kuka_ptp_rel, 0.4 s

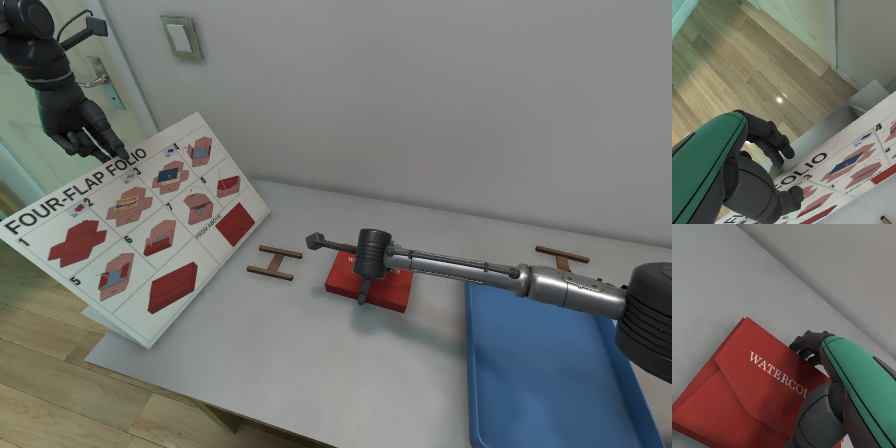R joints 70 24 -92 91 26 -76 93, 536 -37 780, 2 -1 -100, 97 -24 2, 96, tips 15 -30 113, 21 117 117, 4 117 118, -12 115 118, -28 109 99. L joints 118 47 -122 49 106 -84 65, 590 449 1024, -17 -48 -86, -34 -79 50, 29, tips 15 -25 124, 24 -69 125, 6 -69 125, -10 -40 66, -22 -39 60. Torso joints 260. Base. Head 4 38. Camera 133 6 1317, 72 6 -70, 7 -100 -1

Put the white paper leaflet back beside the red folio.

R: PTP_REL {A1 5.02, A2 2.01, A3 2.37, A4 5.77, A5 5.15, A6 -5.25, A7 -1.91}
R: SET_thumb({thumb_x -0.2, thumb_y -1.7, thumb_z -1.7})
R: SET_index({index_x 0.1, index_y 7.1, index_z -4.8})
R: SET_middle({middle_x 0.0, middle_y 6.8, middle_z -4.3})
R: SET_ring({ring_x -0.1, ring_y 11.6, ring_z -9.4})
R: SET_little({little_x -0.6, little_y 10.5, little_z -8.6})
L: PTP_REL {A1 -0.49, A2 1.70, A3 -0.21, A4 4.97, A5 -1.00, A6 2.13, A7 3.30}
L: GRIP(27.6)
L: SET_thumb({thumb_x -0.9, thumb_y 3.9, thumb_z 1.3})
L: SET_index({index_x 0.0, index_y -0.6, index_z 1.3})
L: SET_middle({middle_x 0.0, middle_y -1.6, middle_z 1.2})
L: SET_little({little_x 0.0, little_y 0.0, little_z 1.0})
